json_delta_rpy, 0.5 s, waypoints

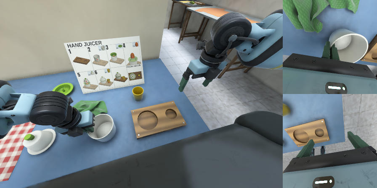R 401 -312 195, 0 0 -100, -1 -100 0, 110. L 377 169 65, 1 -7 -100, 2 -100 7, 4. Base. Head -15 52. Camera 189 -19 497, 60 -16 -79, -26 -97 0

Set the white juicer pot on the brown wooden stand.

{"left": {"position": {"x": -0.6, "y": 0.3, "z": 22.0}, "grip": 0.00}, "head": {"pan": 0.1, "tilt": 0.0}}
